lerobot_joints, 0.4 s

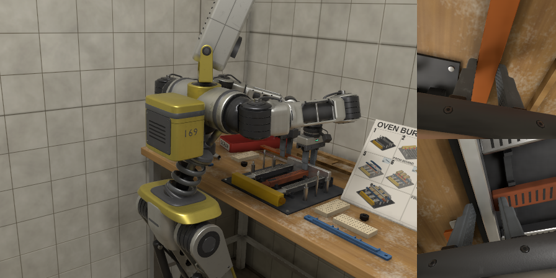R joints 94 18 -108 79 -83 74 -31, 497 -65 49, 0 0 -100, -100 0 0, 33. L joints 88 15 -104 57 -84 77 -49, 567 114 35, 0 0 -100, 100 0 0, 28. Torso joints 424. Base. Camera -728 -1010 602, 59 75 -29, 79 -61 3
{"right_j1.pos": 93.9, "right_j2.pos": 17.6, "right_j3.pos": -108.4, "right_j4.pos": 78.5, "right_j5.pos": -82.5, "right_j6.pos": 74.1, "right_j7.pos": -30.7, "right_grip.pos": 30, "left_j1.pos": 88.0, "left_j2.pos": 15.5, "left_j3.pos": -104.0, "left_j4.pos": 57.0, "left_j5.pos": -83.7, "left_j6.pos": 76.8, "left_j7.pos": -49.0, "left_grip.pos": 25, "t1.pos": 424.4, "forward.pos": 0.0, "left.pos": 0.0, "turn_left.pos": 0.0}

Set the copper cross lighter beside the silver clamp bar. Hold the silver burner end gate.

{"right_j1.pos": 93.9, "right_j2.pos": 17.5, "right_j3.pos": -108.4, "right_j4.pos": 78.5, "right_j5.pos": -82.5, "right_j6.pos": 74.0, "right_j7.pos": -30.7, "right_grip.pos": 0, "left_j1.pos": 88.1, "left_j2.pos": 15.5, "left_j3.pos": -104.0, "left_j4.pos": 57.0, "left_j5.pos": -83.7, "left_j6.pos": 76.9, "left_j7.pos": -49.0, "left_grip.pos": 0, "t1.pos": 424.5, "forward.pos": 0.0, "left.pos": 0.0, "turn_left.pos": 0.0}
